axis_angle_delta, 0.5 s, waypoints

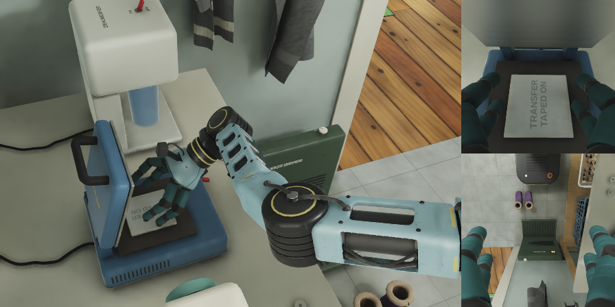R 285 3 483, 0 0 -100, 0 100 0, 112, tips 19 -66 131, 19 66 131, -19 66 131, -19 -66 131. L 528 596 123, 1 77 -64, 100 0 1, 84, tips 19 50 131, 19 -50 131, -19 -50 131, -19 50 131. Camera -97 702 927, 62 -28 -73, -37 -93 4

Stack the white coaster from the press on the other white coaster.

right position: 0.0 0.0 0.0; rotation: 0.68 -0.62 0.40 0.1
left position: 0.2 -0.1 -2.1; rotation: -0.56 0.04 -0.82 0.2; gripper: 8.4; thumb: 0.0 0.0 0.0; index: 0.0 0.1 0.0; middle: 0.0 0.0 0.0; ring: 0.0 -0.1 0.0
